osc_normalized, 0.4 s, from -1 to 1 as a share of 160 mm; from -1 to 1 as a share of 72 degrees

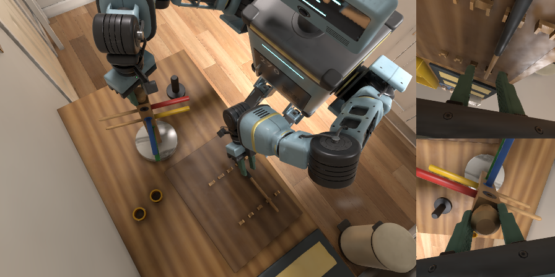R 564 -162 348, 1 2 -100, 98 18 2, 35. L 406 156 89, 20 62 -75, -98 12 -17, 32. Base. Camera 692 192 925, -29 -24 -93, -73 68 5

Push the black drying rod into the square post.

[0.000, 0.000, 0.000, 0.000, 0.000, 0.000, 0.54, -0.012, 0.013, -0.117, 0.002, 0.039, 0.013, 0.42, 0.000, 0.000, 0.000]
